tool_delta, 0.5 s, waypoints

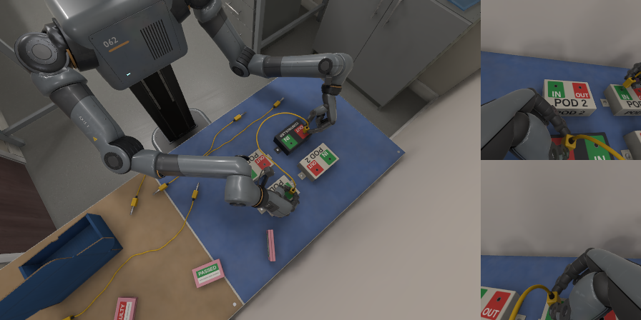R 161 716 138, 50 69 52, 59 17 -79, 2, tips 17 33 123, 25 59 125, 6 45 63, -14 43 56. L 249 718 378, -66 68 -32, -68 -36 64, 1, tips 11 -33 122, 24 -54 124, 6 -45 63, -14 -43 56. Base. Camera 800, -1 94 33, 100 1 0

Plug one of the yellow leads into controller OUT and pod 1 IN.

R493502509500500500498t502523491i498478490m500500500r500500500 L493496508500500500499t510477491i498521489m500500500r500500500 B500500500
